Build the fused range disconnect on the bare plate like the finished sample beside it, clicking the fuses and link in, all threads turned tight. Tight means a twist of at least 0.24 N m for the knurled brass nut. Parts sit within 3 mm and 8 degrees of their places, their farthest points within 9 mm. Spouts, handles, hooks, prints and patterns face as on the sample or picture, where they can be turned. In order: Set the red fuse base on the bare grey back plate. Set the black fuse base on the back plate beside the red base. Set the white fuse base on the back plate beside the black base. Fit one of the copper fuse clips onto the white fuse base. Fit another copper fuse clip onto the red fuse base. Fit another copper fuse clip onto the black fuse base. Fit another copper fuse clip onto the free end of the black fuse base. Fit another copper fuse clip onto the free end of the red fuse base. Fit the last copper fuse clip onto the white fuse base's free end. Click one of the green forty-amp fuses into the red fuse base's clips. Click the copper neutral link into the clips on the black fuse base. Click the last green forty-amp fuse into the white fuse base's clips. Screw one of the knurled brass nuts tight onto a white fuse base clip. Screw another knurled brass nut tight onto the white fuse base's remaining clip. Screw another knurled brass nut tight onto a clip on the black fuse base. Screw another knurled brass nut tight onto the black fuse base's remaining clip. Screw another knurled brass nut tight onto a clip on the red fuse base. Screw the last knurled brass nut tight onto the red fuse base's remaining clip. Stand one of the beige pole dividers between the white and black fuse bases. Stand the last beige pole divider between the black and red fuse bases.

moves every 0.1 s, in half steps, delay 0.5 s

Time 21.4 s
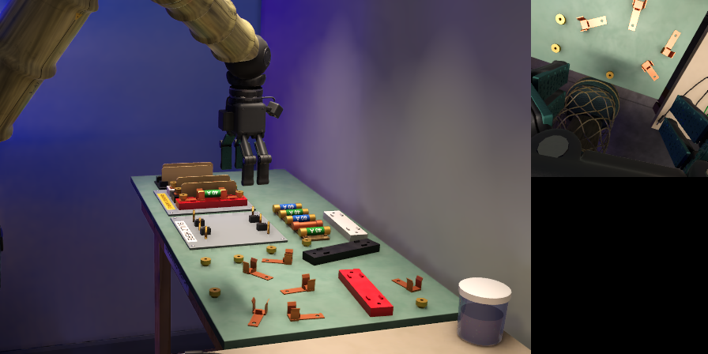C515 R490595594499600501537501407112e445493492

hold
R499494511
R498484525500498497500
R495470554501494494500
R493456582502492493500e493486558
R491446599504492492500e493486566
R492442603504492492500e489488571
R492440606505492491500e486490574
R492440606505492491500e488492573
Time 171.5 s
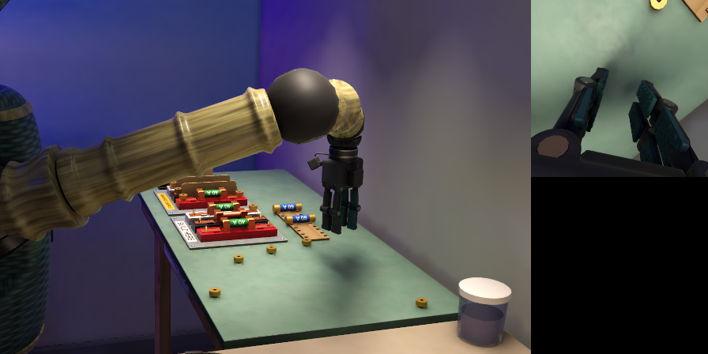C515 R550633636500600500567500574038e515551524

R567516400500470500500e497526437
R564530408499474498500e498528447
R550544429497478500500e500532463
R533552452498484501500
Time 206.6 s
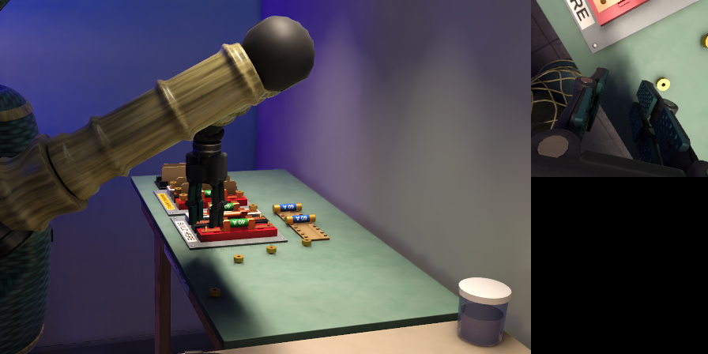C515 R470633638500600501596500473039e507534528

R519544411497456500500e496550407
R511552439497466500500e500544440
R506548466497478500500e503530472
R503536487497488500500e506520492
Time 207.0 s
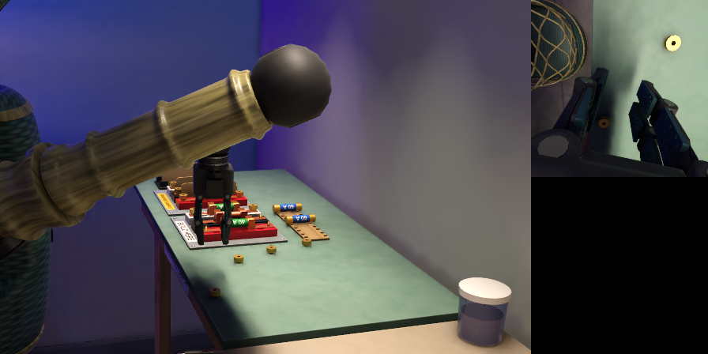C515 R476634611500600501597500526039e508543497

Re505510503
R500506500500498500500
hold
hold
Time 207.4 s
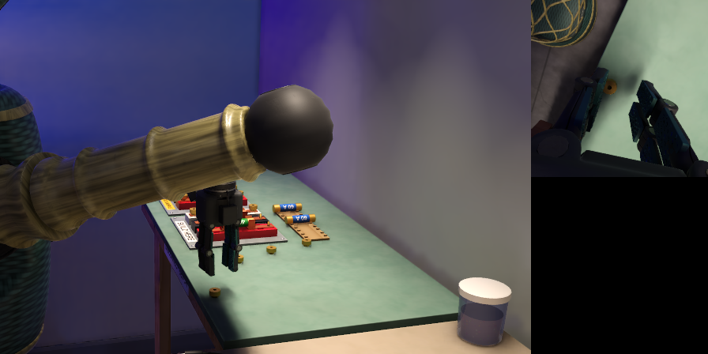C515 R480644594500600501584500554039e508552483

R492506496500502500500
R485512494500504500500
R488518495
R496520498499502498475
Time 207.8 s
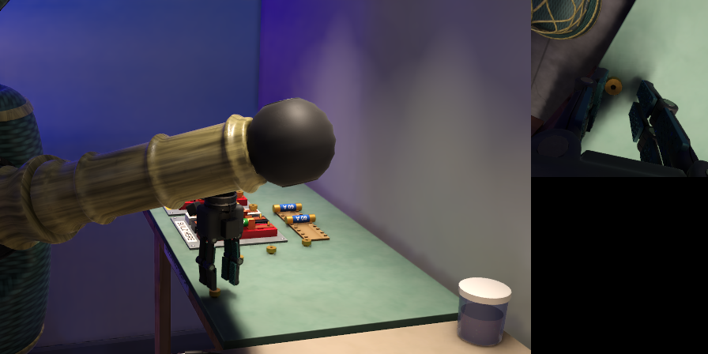C515 R480647593500600500582500557039e508554483

R498514501
R498506501
hold
hold
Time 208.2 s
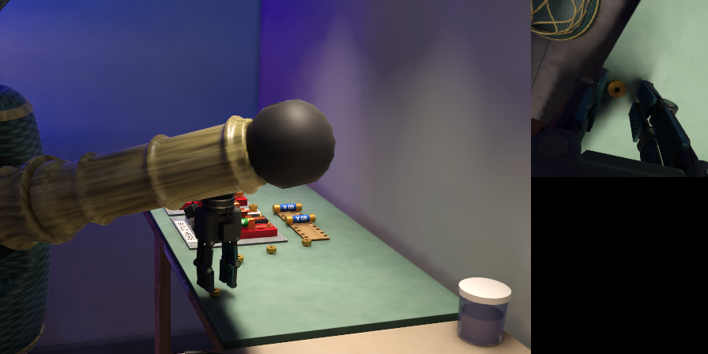C515 R478649592500600500583500555039e509554483

R501482502498496501495
R501460507498490501500
R504436530500476500500e496476514
R510422559500460500500e502470537
